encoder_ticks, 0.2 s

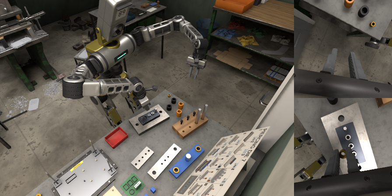R joints 125 41 -126 123 -75 52 8, 382 -114 108, 11 23 -97, 89 -45 0, 16. L joints 108 54 -106 92 -68 79 -50, 480 245 143, 2 -26 -96, -100 -9 0, 27. Torso joints 386. Base. Camera 836 -658 935, -44 53 -73, 79 61 -3
3474,2520,609,3449,1192,2644,2138,16,3281,2667,847,3094,1277,2951,1480,27,386,0,0,2048

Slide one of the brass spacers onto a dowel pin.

3472,2625,620,3444,1202,2709,2024,8,3280,2668,846,3094,1276,2950,1479,27,387,0,0,2048
